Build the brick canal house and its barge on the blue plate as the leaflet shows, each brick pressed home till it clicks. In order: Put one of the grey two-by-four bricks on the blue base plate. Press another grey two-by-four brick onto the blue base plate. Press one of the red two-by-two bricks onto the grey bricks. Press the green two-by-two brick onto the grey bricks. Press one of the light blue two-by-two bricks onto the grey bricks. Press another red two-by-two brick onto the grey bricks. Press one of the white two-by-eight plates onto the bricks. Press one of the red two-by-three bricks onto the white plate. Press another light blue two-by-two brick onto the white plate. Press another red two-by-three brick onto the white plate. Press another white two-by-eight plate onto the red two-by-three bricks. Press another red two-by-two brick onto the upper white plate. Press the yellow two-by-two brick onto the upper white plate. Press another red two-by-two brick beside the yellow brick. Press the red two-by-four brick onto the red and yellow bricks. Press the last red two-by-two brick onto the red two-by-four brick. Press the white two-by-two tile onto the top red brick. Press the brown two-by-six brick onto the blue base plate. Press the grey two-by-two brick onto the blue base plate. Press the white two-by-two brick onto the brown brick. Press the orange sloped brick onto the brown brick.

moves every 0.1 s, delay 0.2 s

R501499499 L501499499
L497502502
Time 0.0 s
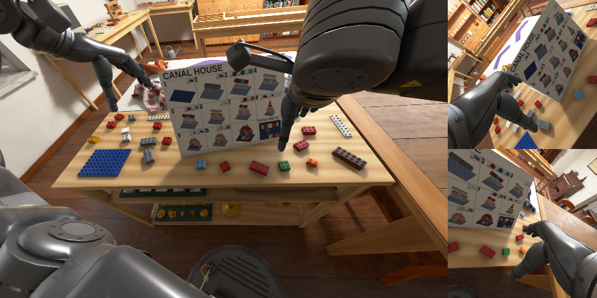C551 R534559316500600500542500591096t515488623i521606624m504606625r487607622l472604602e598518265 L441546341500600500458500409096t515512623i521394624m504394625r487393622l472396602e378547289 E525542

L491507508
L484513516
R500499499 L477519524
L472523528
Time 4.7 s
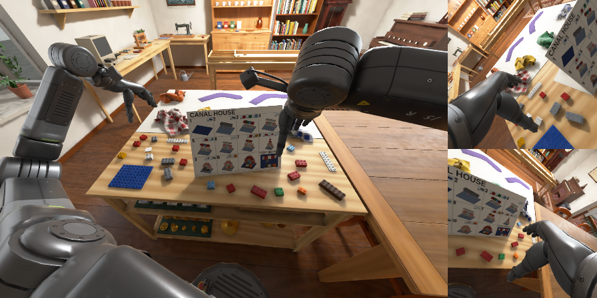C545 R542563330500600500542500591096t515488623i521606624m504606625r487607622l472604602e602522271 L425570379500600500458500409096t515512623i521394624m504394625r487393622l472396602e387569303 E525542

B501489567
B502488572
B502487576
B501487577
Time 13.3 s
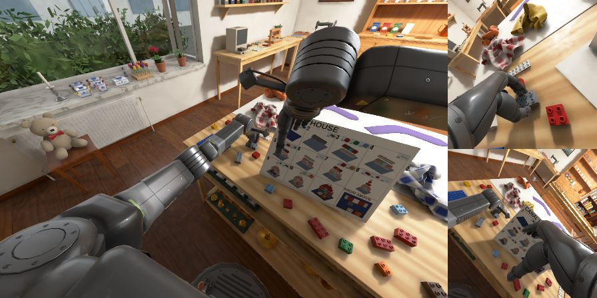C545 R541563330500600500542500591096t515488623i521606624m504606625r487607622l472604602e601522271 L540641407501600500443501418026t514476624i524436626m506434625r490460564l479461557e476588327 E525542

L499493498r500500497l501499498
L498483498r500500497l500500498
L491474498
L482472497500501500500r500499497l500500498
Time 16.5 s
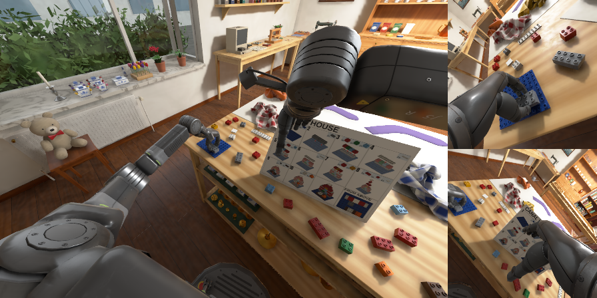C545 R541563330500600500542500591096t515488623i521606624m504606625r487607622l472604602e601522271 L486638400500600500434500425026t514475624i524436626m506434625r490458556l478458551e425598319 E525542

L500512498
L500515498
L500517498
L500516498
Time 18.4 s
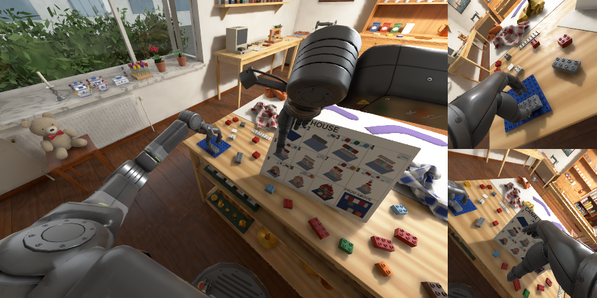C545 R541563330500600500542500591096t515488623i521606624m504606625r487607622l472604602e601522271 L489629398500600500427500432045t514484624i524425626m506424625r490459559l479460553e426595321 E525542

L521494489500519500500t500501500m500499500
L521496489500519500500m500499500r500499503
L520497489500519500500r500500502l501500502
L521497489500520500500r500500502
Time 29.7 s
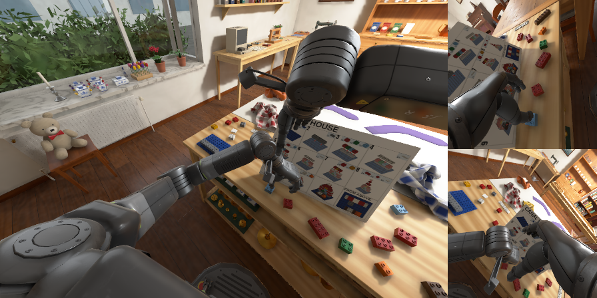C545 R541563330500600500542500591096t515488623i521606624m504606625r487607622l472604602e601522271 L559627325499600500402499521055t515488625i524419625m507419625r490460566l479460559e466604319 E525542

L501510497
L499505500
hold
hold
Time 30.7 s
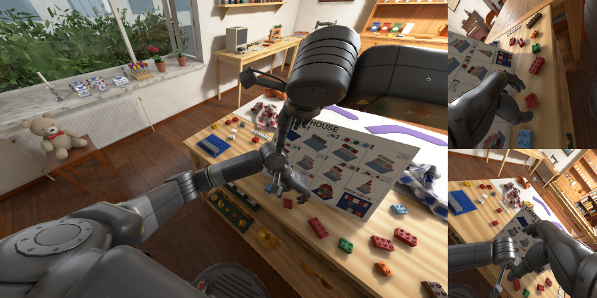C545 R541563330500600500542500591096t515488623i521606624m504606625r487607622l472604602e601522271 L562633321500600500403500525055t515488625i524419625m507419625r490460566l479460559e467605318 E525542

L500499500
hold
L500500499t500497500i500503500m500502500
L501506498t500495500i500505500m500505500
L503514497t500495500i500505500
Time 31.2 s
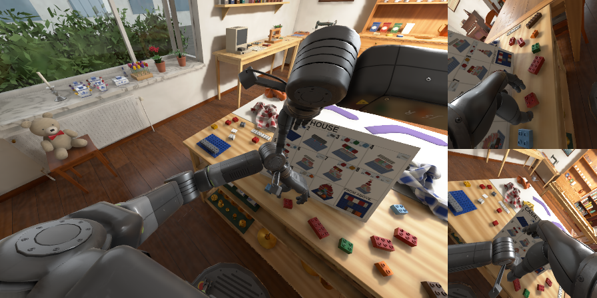C545 R541563330500600500542500591096t515488623i521606624m504606625r487607622l472604602e601522271 L562633322500600500403500525054t515488625i524419625m507419625r490460566l479460559e466606318 E525542

L503516498t500495500i500505500m500505500
L502514498t500496500i500505500m500504500
L501510499t500496500i500505500m500504500
L500505499t500496500i500505500m500504500
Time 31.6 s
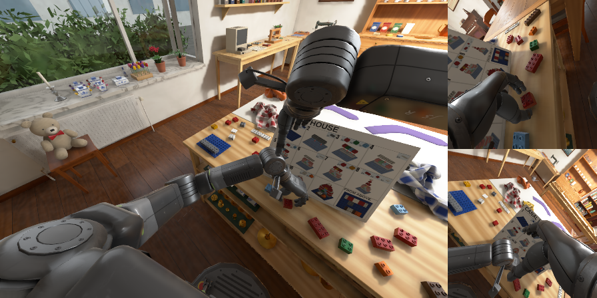C545 R541563330500600500542500591096t515488623i521606624m504606625r487607622l472604602e601522271 L563639321500600500403500525041t515482625i524426625m507426625r490460566l479460559e467608316 E525542

L500502499t500496500i500505500m500504500
Lt500495500i500505500m500504500
Lt500495500i500505500m500504500
Lt500498500i500502500m500504500
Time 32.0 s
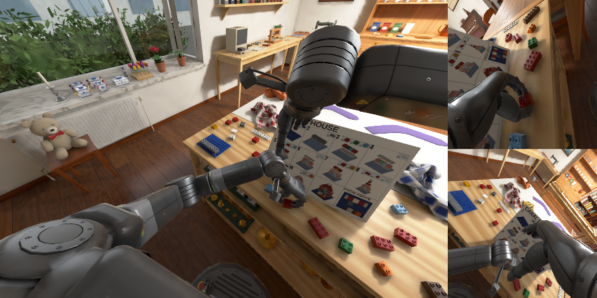C545 R541563330500600500542500591096t515488623i521606624m504606625r487607622l472604602e601522271 L564641321500600500403500525031t515477625i524432625m507431625r490460566l479460559e467608315 E525542

Lm499500500
Lt501484496i499507498m499505498r500500498l500500499
Lt503471490i498513496m499511495r500500497l500500497
Lt504463485i498518494m500516493
L499497499i498519493m500516493r500500497l501500498
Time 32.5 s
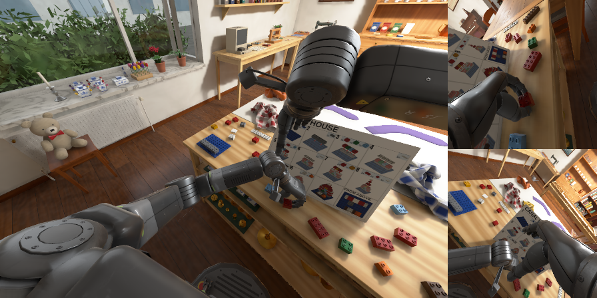C545 R541563330500600500542500591096t515488623i521606624m504606625r487607622l472604602e601522271 L564641321500600500403500525027t515475624i524433625m506432625r490460565l479460559e467608315 E525542

L499488499i498520493m499517493r500500497l501499498
L498478501l501499498
L491472509500497500500m499517493r500500497l500500498
L482473518500493500500l500500498
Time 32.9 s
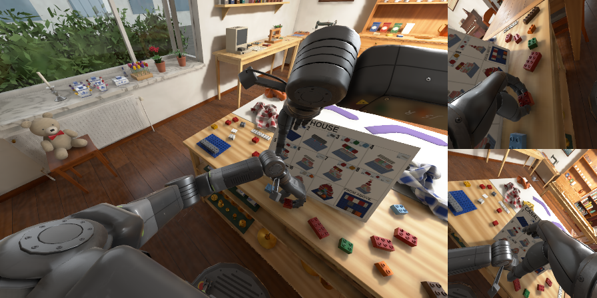C545 R541563330500600500542500591096t515488623i521606624m504606625r487607622l472604602e601522271 L563638321500600500403500525026t515474624i525434625m506433625r490460562l479460555e467607316 E525542

L472480527500489500500r500499497l500500498
L464487533500486500500
L461492537500485500500i496519493r500499498l500499498
L461494538500484501500
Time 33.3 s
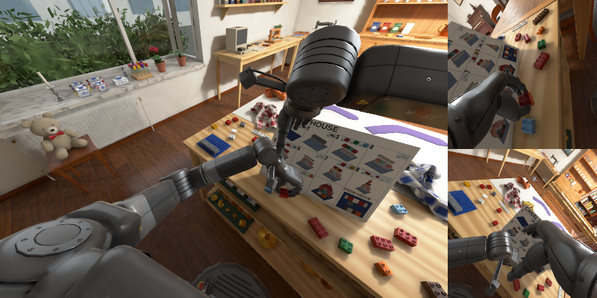C545 R541563330500600500542500591096t515488623i521606624m504606625r487607622l472604602e601522271 L555629330500600500401500513026t515474624i525434625m506433625r490459558l479460553e457604320 E525542

L462496537500485501500r499499498
L462496538500485500500
L462496538500484500500
L462496537500484500500
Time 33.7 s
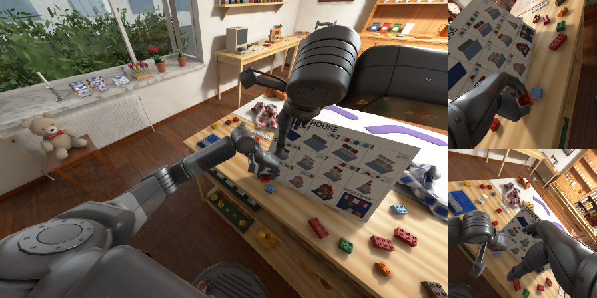C545 R541563330500600500542500591096t515488623i521606624m504606625r487607622l472604602e601522271 L536626349500600500401500487026t515474624i523433625m506433625r490458556l478459551e444603321 E525542

L461496538500484500500
L462496537500485501500
L462496537501485501500
L463496537501485500500
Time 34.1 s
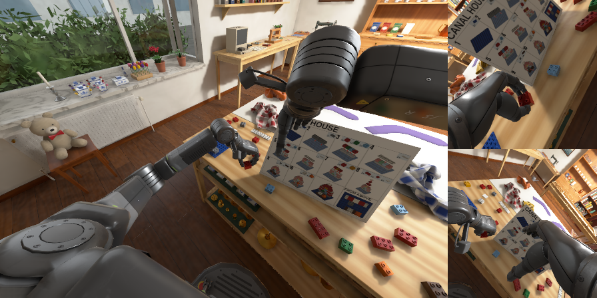C545 R541563330500600500542500591096t515488623i521606624m504606625r487607622l472604602e601522271 L522625363500600499406500467026t515474624i523433625m506433625r490458556l478459551e433600321 E525542

L462496537500485500500
L461495538500484500500
L463497537501484500500
L463500536501485501500
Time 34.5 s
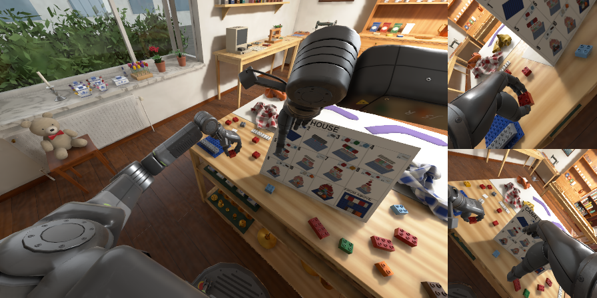C545 R541563330500600500542500591096t515488623i521606624m504606625r487607622l472604602e601522271 L506624379500600499415500447026t515474624i523433625m506433625r490458556l478459551e427596321 E525542

L467507532500487501500
L474512526500489500500
L485515514501493500500
L494514505
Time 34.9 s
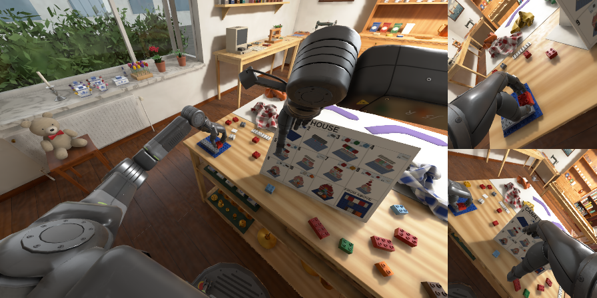C545 R541563330500600500542500591096t515488623i521606624m504606625r487607622l472604602e601522271 L491626394500600499428500430026t515473624i523433625m506433625r490458556l478459551e424595321 E525542

L500509499
L502504498
L501501498
hold
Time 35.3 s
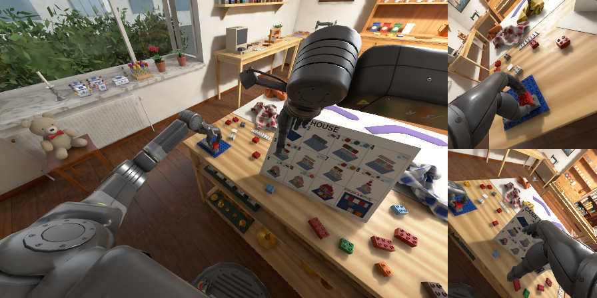C545 R541563330500600500542500591096t515488623i521606624m504606625r487607622l472604602e601522271 L488631397500600500431500427026t515473624i523433625m506433625r490458556l478459551e424596320 E525542

hold
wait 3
L502498498
hold
hold
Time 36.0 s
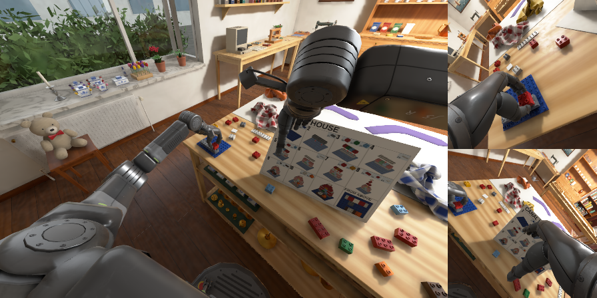C545 R541563330500600500542500591096t515488623i521606624m504606625r487607622l472604602e601522271 L488632397500600500431500427026t515473624i523433625m506433625r490458556l478459551e424596320 E525542

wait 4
L500500499
L500502498
L500502498
L500502498t503466486i498520493r500499500
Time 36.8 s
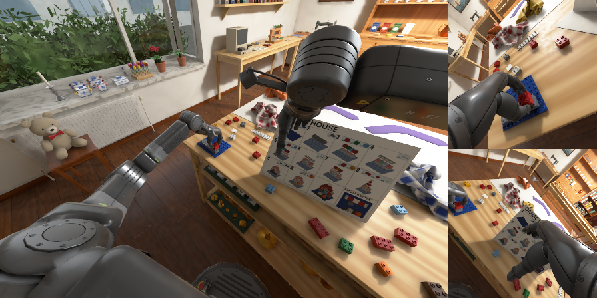C545 R541563330500600500542500591096t515488623i521606624m504606625r487607622l472604602e601522271 L488632397500600500431500428026t515473624i523433625m506433625r490458556l478459551e424596319 E525542

L500502499
L500503499
L500506499
L500508499
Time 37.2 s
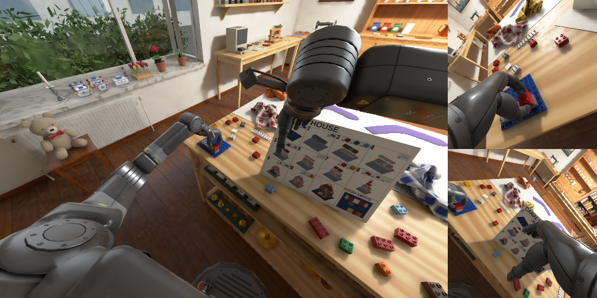C545 R541563330500600500542500591096t515488623i521606624m504606625r487607622l472604602e601522271 L488634397500600500431500428025t515474624i524434625m506433625r490458556l478459551e424597319 E525542

L500510499
L500512499
L500510499
L500510498499500501500
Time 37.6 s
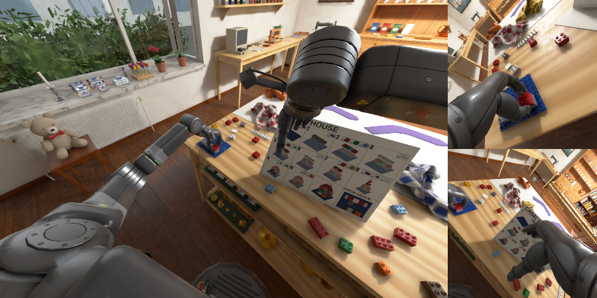C545 R541563330500600500542500591096t515488623i521606624m504606625r487607622l472604602e601522272 L488635398501600501431501427025t515474624i524435625m506434624r490457556l478459551e425598320 E525542

hold
hold
R509495498500499500500 L500505499t501481495i499509498m500508498
R519491496500498500500 L500501499t500499500i500500501m500501500
R530485492500497500500 L500499499t500501500i500499500m500499500
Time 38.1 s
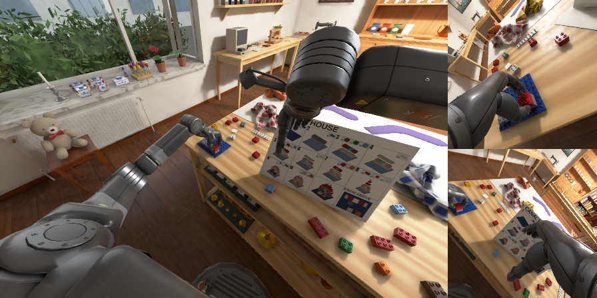C545 R542563330500600500542500591096t515488623i521606624m504606625r487607622l472604602e602522271 L489635398501600501431501427026t515475624i524434625m506434624r490457556l478459551e425598320 E525542

R537481489500497500500 L500497499t500501500i500499500m500499500
R543477487500496500500 L500488498t500501500i500498500m500498500
R543477486500496500500 L502477497t500502500i500497500m500497500
R543477486500496500500 L510472489500504500500t500508499i500492499m500491500r500501502l500500502
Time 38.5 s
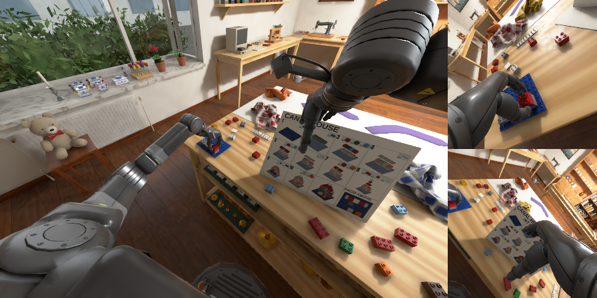C545 R557556325500600499537500593096t515488623i521606624m504606625r487607622l472604602e613522259 L488633397500600500431500427031t515478625i524432626m506432625r490457556l478459551e424597319 E525542

R544477486500496500500 L521475478500508500500t500511500i500488500m500487501r500502506l500501503
R544477486500496500500 L531484468500512500500m500491501l501502506
R544478487500496500500 L537491462500514500500t500504500l501502505
R539480488500496500500 L539496460500515500500m500499500r500500502l500500503
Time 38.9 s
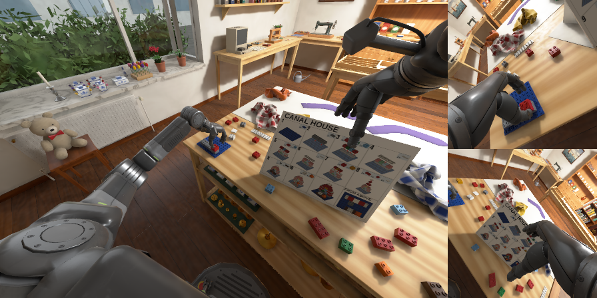C545 R575546320500600500532500595096t515488623i521606624m504606625r487607622l472604602e623523246 L496624389500600500424500435052t515487624i524421626m506420625r490459561l478460555e425595321 E525542

R535482489500497500500 L540498460500515500500r500500502l500500502
R525487492500498500500 L539500461499515500500r500500502l500500502
R517491495500498500500 L538500461499515500500r500500502
R508495497 L538499460500515500500r500500502
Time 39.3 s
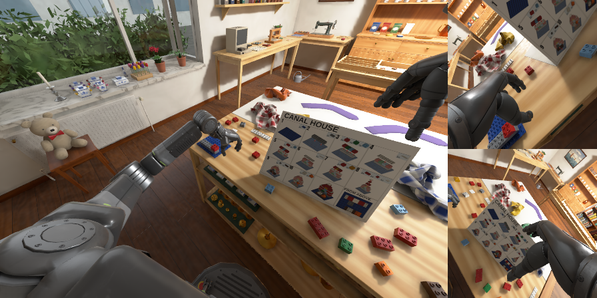C545 R590539316500600500527500596096t515488623i521606624m504606625r487607622l472604602e627525237 L512624373499600500412500453054t515488624i524420626m506419626r490459564l478461558e430599321 E525542

L538499460500516500500
L538499460500515499500
R499499499 L539500460500515499500
L539500460500515500500
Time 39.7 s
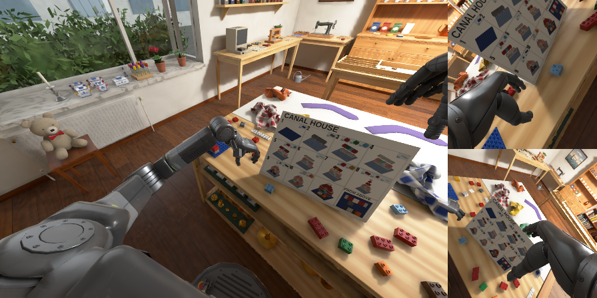C545 R592538316500600500526500597096t515488623i521606624m504606625r487607622l472604602e628526235 L529624356500600500403500474054t515488624i524419626m506419625r490460566l478461559e439601321 E525542

L539499460499515500500
L539499460499515500500
L538499460500515500500
L538500460500516499500
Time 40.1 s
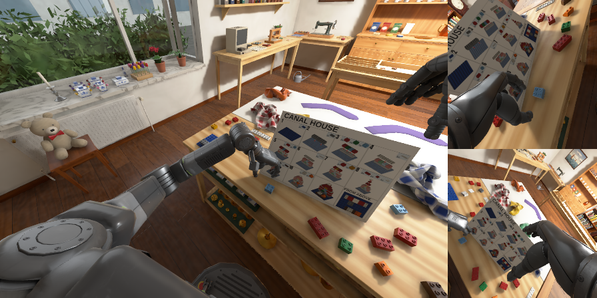C545 R592538316500600500526500597096t515488623i521606624m504606625r487607622l472604602e627526235 L548624337499600500400499499054t515488624i524419626m506419625r490460566l478461559e452603321 E525542

L538500460500515499500
L538499461500515500500
L537499461500515500500
L538499461500515499500
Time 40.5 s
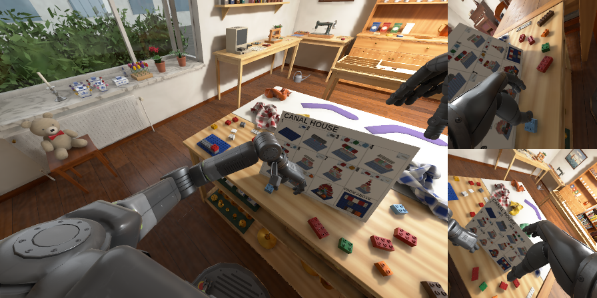C545 R592538316500600500526500597096t515488623i521606624m504606625r487607622l472604602e627526236 L562624322499600500402499519054t515488624i524419626m506419625r490460566l478461559e468603320 E525542

L538499460500515499500
L537499460500515500500e538485493
L538499460500515500500e537475499
L538501461500515499500e537469500
